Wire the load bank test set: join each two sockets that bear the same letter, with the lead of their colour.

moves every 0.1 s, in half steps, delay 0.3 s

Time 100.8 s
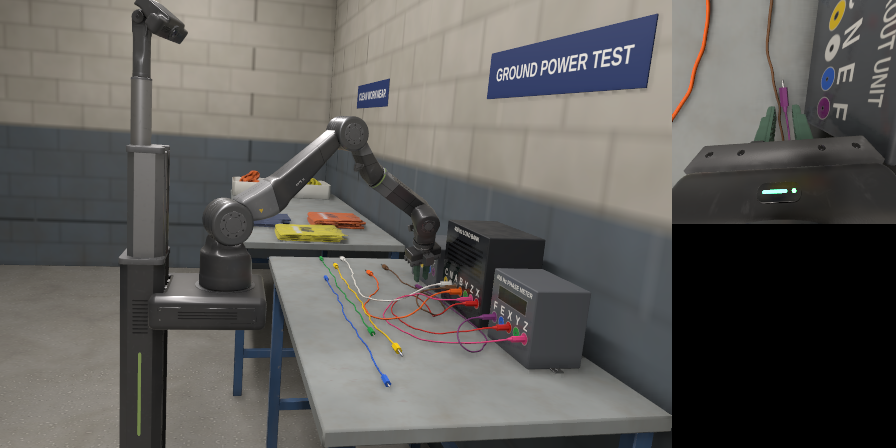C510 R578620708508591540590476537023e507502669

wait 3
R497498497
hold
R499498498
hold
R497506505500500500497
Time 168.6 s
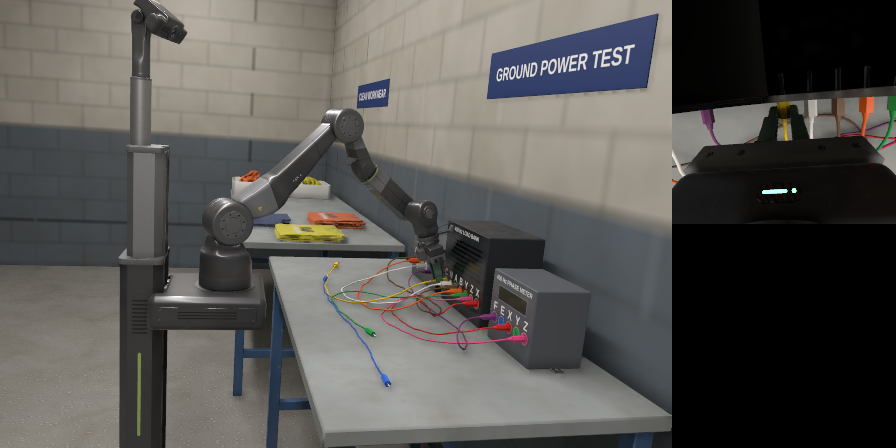C510 R588614685533594506519500402017e502496667

R497498499501500497500
hold
hold
hold
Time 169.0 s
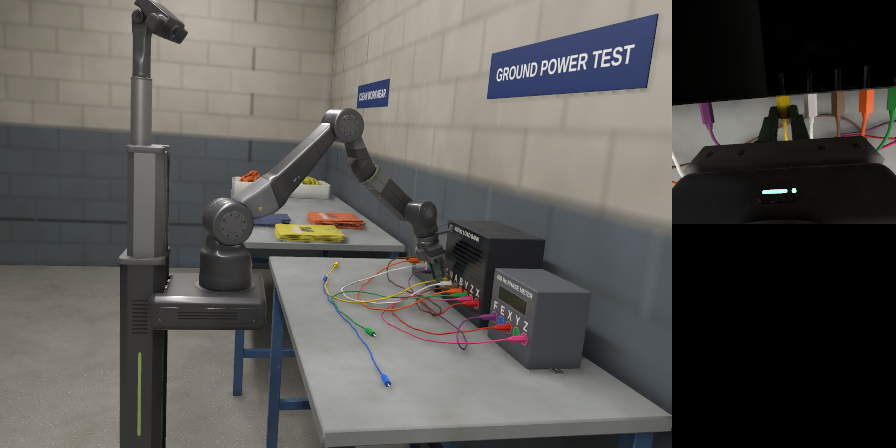C510 R588614685534594506519500402017e502496667

hold
hold
R499498498
hold
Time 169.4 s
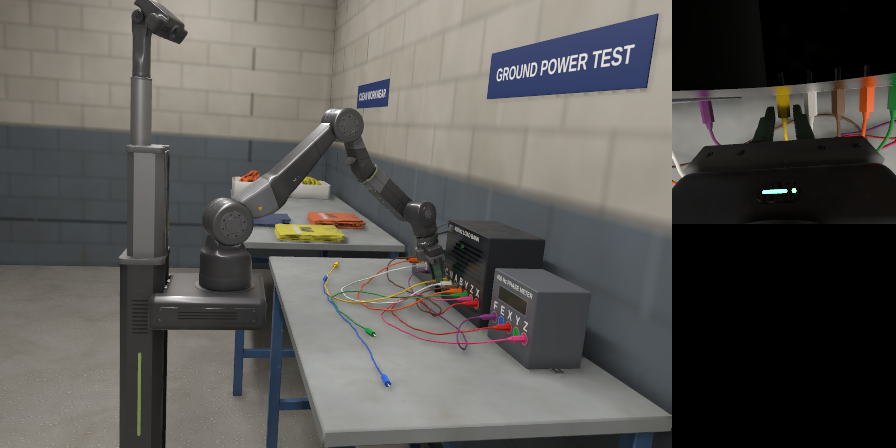C510 R588614685534594506519500402026e502496667

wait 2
R489474497
R472450492500502500496
R447444473500510500500
R430456453500520500500
R429474437500530500500
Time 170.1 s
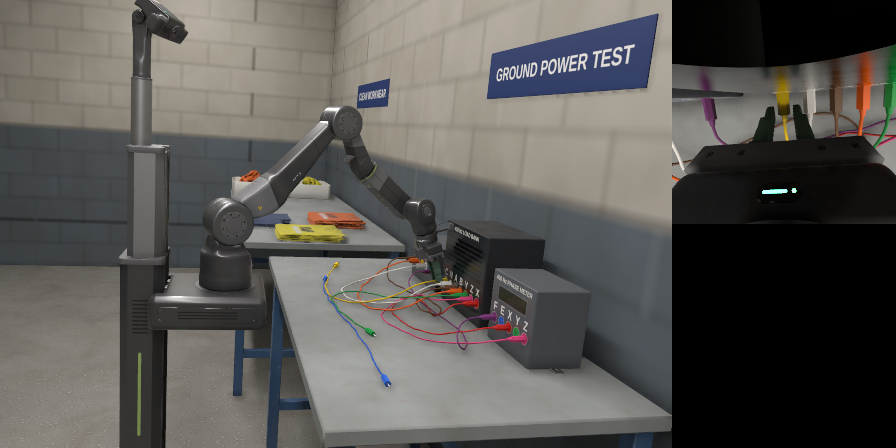C510 R586609684534594506519500402026e499492666

R437488428500536500500
R445496425500538500500
R445498425500538500500
R444500423500538500500
